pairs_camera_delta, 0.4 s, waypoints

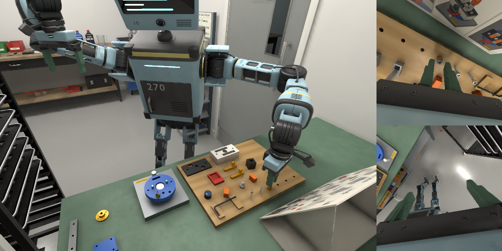R -427 -201 692, 0 85 53, -98 -10 17, 110. L 300 198 704, 0 85 52, -75 35 -57, 21. Base. Camera 603, 0 -85 -53

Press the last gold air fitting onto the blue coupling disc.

R: position x=+0 y=+0 z=+0 | L: position x=+0 y=+13 z=+7 | base forward=+0 left=+0 turn_left=+0.0
